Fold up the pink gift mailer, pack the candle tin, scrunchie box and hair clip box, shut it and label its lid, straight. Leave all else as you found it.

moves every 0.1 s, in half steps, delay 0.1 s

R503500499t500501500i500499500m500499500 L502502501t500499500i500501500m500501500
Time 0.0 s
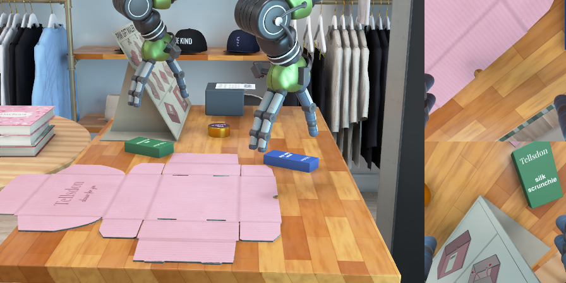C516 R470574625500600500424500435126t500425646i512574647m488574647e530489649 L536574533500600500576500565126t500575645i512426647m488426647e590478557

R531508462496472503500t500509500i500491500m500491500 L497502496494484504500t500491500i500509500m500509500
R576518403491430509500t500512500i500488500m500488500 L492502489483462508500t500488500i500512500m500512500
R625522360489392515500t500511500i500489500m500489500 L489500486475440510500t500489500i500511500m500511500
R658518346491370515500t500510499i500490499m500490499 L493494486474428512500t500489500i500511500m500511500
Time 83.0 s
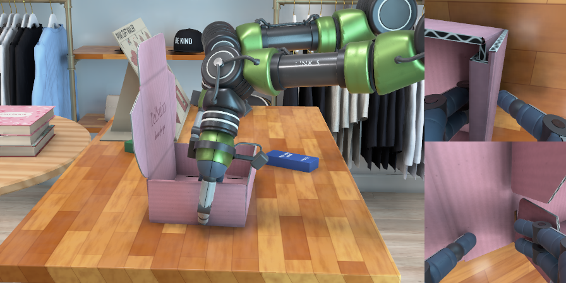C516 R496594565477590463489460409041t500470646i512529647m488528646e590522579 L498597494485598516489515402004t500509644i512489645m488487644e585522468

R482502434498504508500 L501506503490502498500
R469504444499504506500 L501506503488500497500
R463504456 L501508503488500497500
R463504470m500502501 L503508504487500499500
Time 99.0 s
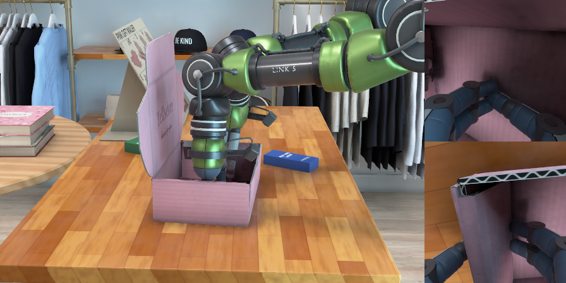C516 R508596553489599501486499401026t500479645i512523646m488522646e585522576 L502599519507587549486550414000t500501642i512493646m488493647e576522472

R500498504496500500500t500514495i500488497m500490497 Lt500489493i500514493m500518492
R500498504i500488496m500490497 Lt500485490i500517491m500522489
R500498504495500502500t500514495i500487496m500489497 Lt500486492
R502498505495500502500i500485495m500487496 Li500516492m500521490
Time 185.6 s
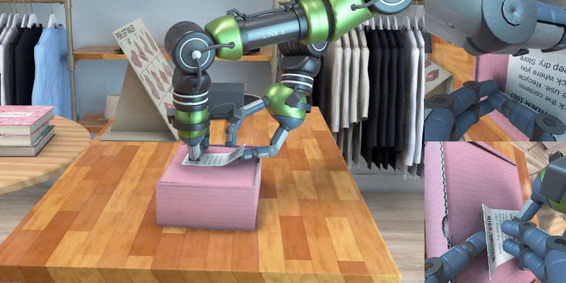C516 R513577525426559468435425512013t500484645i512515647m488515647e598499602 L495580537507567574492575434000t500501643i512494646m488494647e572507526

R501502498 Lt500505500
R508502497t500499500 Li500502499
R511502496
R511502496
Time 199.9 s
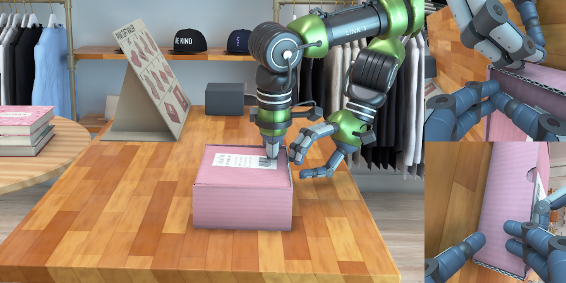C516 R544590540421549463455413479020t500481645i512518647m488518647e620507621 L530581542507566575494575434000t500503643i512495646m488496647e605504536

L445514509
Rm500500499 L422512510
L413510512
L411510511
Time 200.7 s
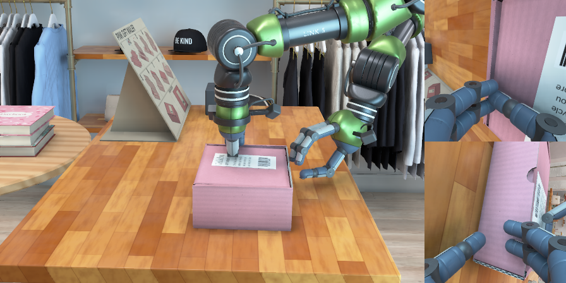C516 R545590540421549463455413479020t500481645i512518647m488518646e620507621 L510581544507567574494574433000t500502643i512494646m488495647e589507530

L484512449
L495512445
L507512452
L529514467m500502499
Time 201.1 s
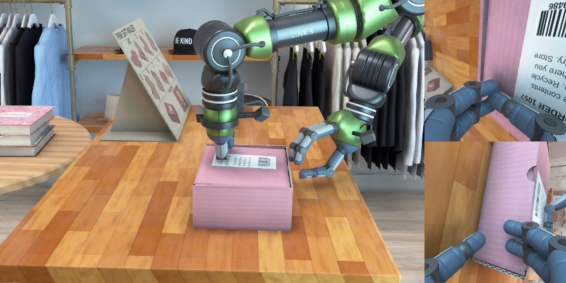C516 R544591541421549463455413479020t500481645i512518647m488518646e620507621 L506580538507567574494574433000t500501643i512494647m488494647e584507529

L555514477
L576514485
L588516491
Rm500501501 L593516495
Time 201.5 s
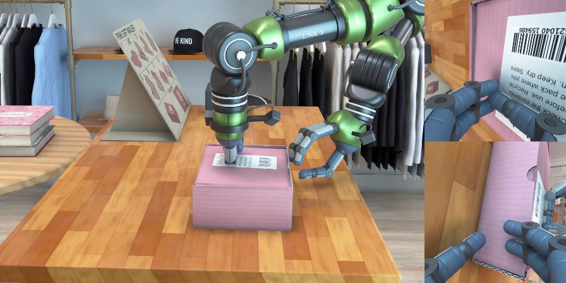C516 R544591540421549463455413479020t500481645i512518647m488518646e620507621 L512581533507567574493574433000t500501643i512494647m488494647e588507531

L592516497
L578514499
L557514500
L532496502
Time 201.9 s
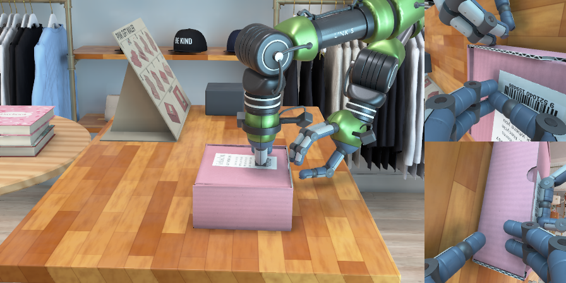C516 R544591540421549463455413479020t500481645i512518647m488518647e620507621 L525581531507567574492574433000t500501643i512494647m488495647e598506536

L515464500
L504450500
L499458497
hold
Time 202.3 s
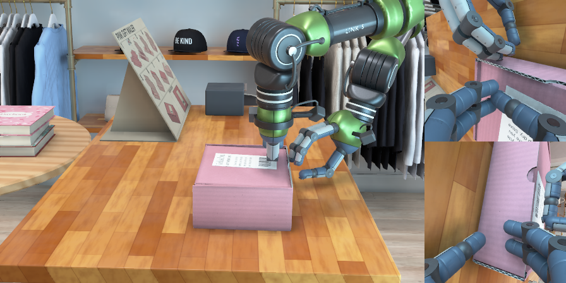C516 R544591540421549463455413479020t500481645i512518647m488518647e620507621 L529577531507566575493575435000t500504643i512495646m488495646e601505538

hold
hold
hold
hold
hold
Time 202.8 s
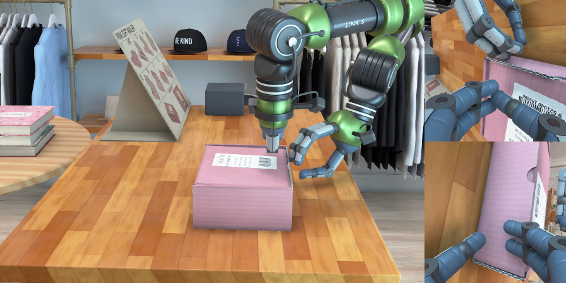C516 R544591540421549463455413479020t500481645i512518647m488518647e620507621 L529574531508565576494576435000t500504643i512495646m488496646e601505538

L501504503
hold
Lm500502500
Lt500500501
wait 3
R523488522t500496501i500505500m500505500 L491474467m500501499
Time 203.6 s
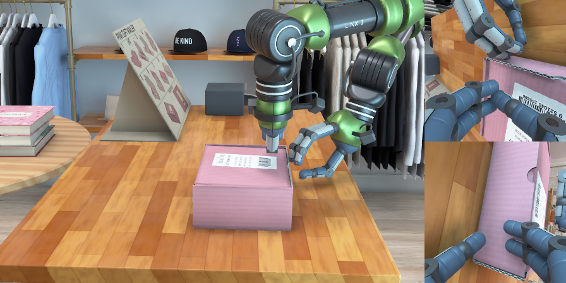C516 R544591540421549463455413479020t500481645i512518647m488518647e620507621 L529574531508565576494576435000t500504644i512495646m488496647e601505538

R541474544t500487500i500513500m500515499 L479448431t500509502i500493501m500493501
R546462568t500480500i500521500m500521500 L468438394t500520502i500481501m500478501
R532454577t500482500i500518500m500518500 L466448380497498501500t500530502i500475501m500473501
R518450584 L463462372496498500500t500525500i500473500m500472499
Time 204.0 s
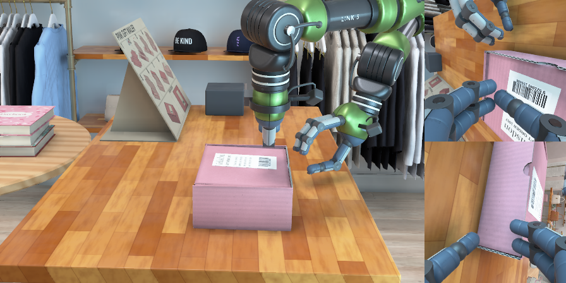C516 R549587546422550463455413479041t500470646i512528647m488529647e625507629 L526568522507565576494576435004t500511645i512490647m488490648e595506537

R508446586t500495500 L461472367494498499500t500519499i500481499m500481499
R503446588 L460476364494498499500t500510499
R501446587 L461478362493498501500
R503446588i500501500 L460478364
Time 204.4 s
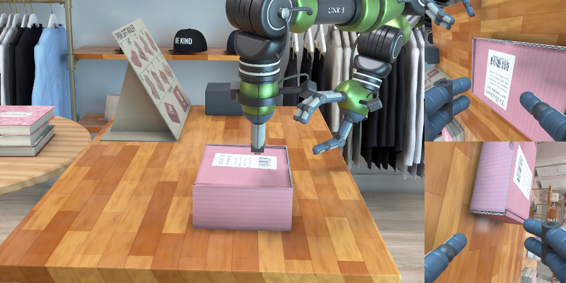C516 R551578560422550463455413479063t500459646i512539647m488540647e635506642 L519562500506567574495574433057t500537645i512464647m488463647e581507528

R503446588 L460478364493500501500i500499500
R502444589 L462478365493498501500
R502448585 L463478372493498501500
R502462561 L474484409
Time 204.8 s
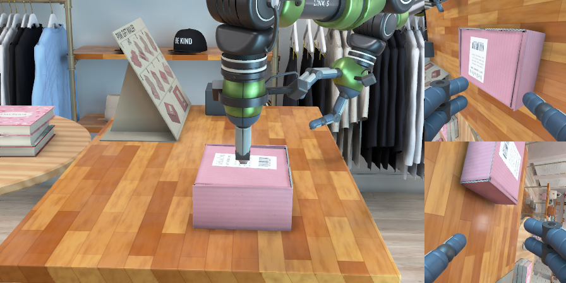C516 R551568575422550463455413479063t500459646i512540647m488540647e646503650 L512558477505569572495572431060t500539645i512463646m488462647e568505513

L487492452
hold
L501500498498500499500
hold
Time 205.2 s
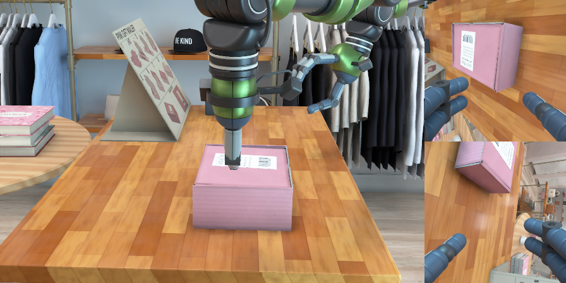C516 R551563582422550463455413479063t500459646i512540647m488540647e653501651 L509556465504570571495571430060t500539645i512463646m488462647e562502504

hold
L502502501
hold
hold
hold
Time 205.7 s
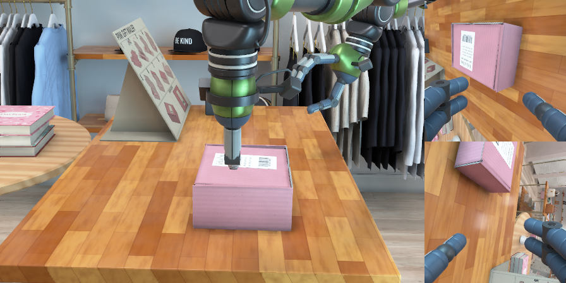C516 R551563582421549463455413479063t500459646i512540647m488540647e653501651 L509556465505570571495571430060t500539645i512463646m488462647e562502504

hold
hold
hold
hold
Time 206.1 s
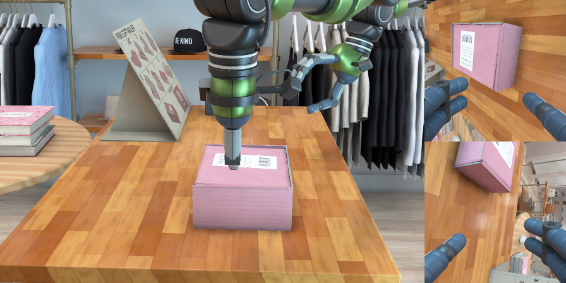C516 R551563582421549463455413479063t500459646i512540647m488540647e653501651 L509556465505570571495571430060t500539645i512463646m488462647e562502504

hold
hold
hold
hold
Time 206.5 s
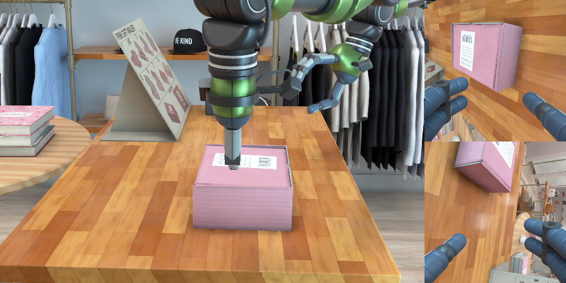C516 R551563582421549463455413479063t500459646i512540647m488540647e653501651 L509556465505570571495571430060t500539645i512463646m488462647e562502504

done
